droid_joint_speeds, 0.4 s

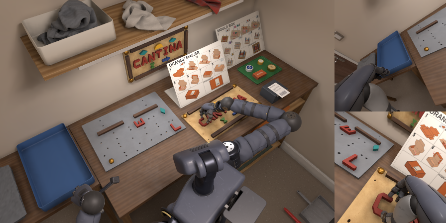R joints 70 117 -80 128 83 -41 30, 358 -464 49, 2 16 -99, 98 -20 -1, 22, tips 15 20 125, 15 71 126, 6 43 74, -10 40 66, -21 39 59. L joints 116 82 -69 135 97 -99 53, 360 300 253, 0 0 -100, -100 0 0, 96, tips 15 12 123, 21 -106 124, 4 -106 125, -13 -107 122, -28 -104 102. Torso joints 573. Base. Camera -139 368 1246, 45 -46 -76, -74 -67 -3

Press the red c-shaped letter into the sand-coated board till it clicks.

[-0.01, 0.00, -0.02, 0.00, -0.01, 0.02, 0.00, 0.84, 0.002, 0.004, -0.001, 0.004, -0.010, -0.004, 0.000, 0.000, 0.000, 0.000, 0.000, 0.000, -0.001, 0.002, -0.002, 0.00, 0.00, 0.00, 0.00, 0.00, 0.00, 0.00, 0.00, 0.000, 0.000, 0.000, 0.000, 0.000, 0.000, 0.000, 0.000, 0.000, 0.000, 0.000, 0.000, 0.000, 0.000, 0.000, 0.000, 0.000, 0.000, 0.000]
